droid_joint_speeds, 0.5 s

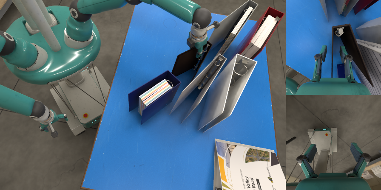R joints 3 43 124 -59 23 54, 414 -197 824, 0 0 -100, 0 -100 0, 96. L joints 23 41 45 -32 79 64, 552 552 1076, 2 26 -97, 100 -8 0, 40. Torso joints 588. Camera 854 -3 1794, -31 26 -91, 56 83 5

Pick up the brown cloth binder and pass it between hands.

[0.00, 0.00, 0.00, 0.00, 0.00, 0.00, 0.00, 0.00, 0.00, 0.00, 0.00, 0.00, 0.00, 1.00, 0.000]
